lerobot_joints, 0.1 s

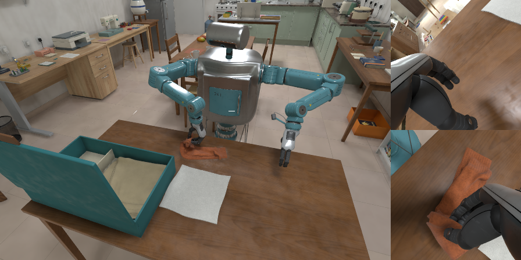R joints 112 19 -106 90 100 -79 -20, 495 -106 883, -2 -62 -78, 1 78 -62, 6, tips 16 38 123, 21 58 124, 5 59 124. L joints 119 75 -112 117 62 -57 52, 529 347 902, 0 0 -100, -100 0 0, 64, tips 15 -7 124, 21 -86 125, 4 -86 126. Torso joints 217. Base. Camera 1305 206 1592, -75 -26 -60, -31 95 -2
{"right_j1.pos": 112.0, "right_j2.pos": 18.6, "right_j3.pos": -106.2, "right_j4.pos": 89.7, "right_j5.pos": 99.5, "right_j6.pos": -78.7, "right_j7.pos": -20.0, "right_grip.pos": 6, "right_thumb_x.pos": 16.0, "right_thumb_y.pos": 37.9, "right_thumb_z.pos": 123.0, "right_index_x.pos": 20.8, "right_index_y.pos": 57.8, "right_index_z.pos": 123.9, "right_middle_x.pos": 4.6, "right_middle_y.pos": 59.0, "right_middle_z.pos": 123.7, "left_j1.pos": 118.6, "left_j2.pos": 74.6, "left_j3.pos": -112.4, "left_j4.pos": 117.2, "left_j5.pos": 62.3, "left_j6.pos": -56.5, "left_j7.pos": 52.0, "left_grip.pos": 67, "left_thumb_x.pos": 14.9, "left_thumb_y.pos": -7.0, "left_thumb_z.pos": 124.5, "left_index_x.pos": 21.4, "left_index_y.pos": -86.4, "left_index_z.pos": 125.4, "left_middle_x.pos": 4.2, "left_middle_y.pos": -86.2, "left_middle_z.pos": 125.5, "t1.pos": 217.2, "forward.pos": 0.0, "left.pos": 0.0, "turn_left.pos": 0.0}

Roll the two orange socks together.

{"right_j1.pos": 112.6, "right_j2.pos": 14.0, "right_j3.pos": -107.9, "right_j4.pos": 86.5, "right_j5.pos": 99.0, "right_j6.pos": -83.0, "right_j7.pos": -19.3, "right_grip.pos": 0, "right_thumb_x.pos": 17.1, "right_thumb_y.pos": 49.1, "right_thumb_z.pos": 118.9, "right_index_x.pos": 20.4, "right_index_y.pos": 51.2, "right_index_z.pos": 121.5, "right_middle_x.pos": 4.8, "right_middle_y.pos": 57.3, "right_middle_z.pos": 122.9, "left_j1.pos": 118.6, "left_j2.pos": 74.6, "left_j3.pos": -112.4, "left_j4.pos": 117.2, "left_j5.pos": 62.3, "left_j6.pos": -56.5, "left_j7.pos": 52.0, "left_grip.pos": 67, "left_thumb_x.pos": 15.0, "left_thumb_y.pos": -6.8, "left_thumb_z.pos": 124.4, "left_index_x.pos": 21.3, "left_index_y.pos": -86.1, "left_index_z.pos": 125.4, "left_middle_x.pos": 4.3, "left_middle_y.pos": -86.4, "left_middle_z.pos": 125.5, "t1.pos": 217.1, "forward.pos": 0.0, "left.pos": 0.0, "turn_left.pos": 0.0}
